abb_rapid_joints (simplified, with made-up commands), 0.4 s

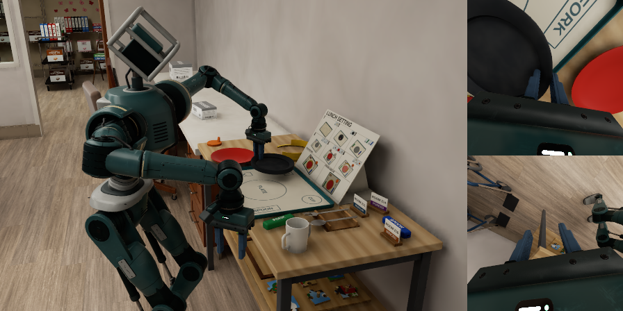R joints 113 66 -121 87 -80 80 -61, 473 -438 953, 0 0 -100, -98 21 0, 50. L joints -33 102 10 108 94 -64 -102, 365 446 875, 0 -2 -100, -84 55 -1, 20. Torso joints 387. Base. Camera 723 -1342 1562, -24 91 -35, 97 25 -1
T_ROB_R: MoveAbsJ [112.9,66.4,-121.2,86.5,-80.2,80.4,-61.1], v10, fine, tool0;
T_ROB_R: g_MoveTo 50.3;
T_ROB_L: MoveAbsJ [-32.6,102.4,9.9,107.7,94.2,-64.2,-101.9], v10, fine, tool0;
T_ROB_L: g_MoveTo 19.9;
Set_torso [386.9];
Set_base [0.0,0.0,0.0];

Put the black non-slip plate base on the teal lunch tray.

T_ROB_R: MoveAbsJ [112.8,66.5,-121.3,86.6,-80.3,80.2,-61.0], v10, fine, tool0;
T_ROB_L: MoveAbsJ [-52.3,117.7,21.9,110.0,98.1,-50.9,-120.3], v300, fine, tool0;
T_ROB_L: g_MoveTo 0.2;
Set_base [-0.1,-0.1,0.0];
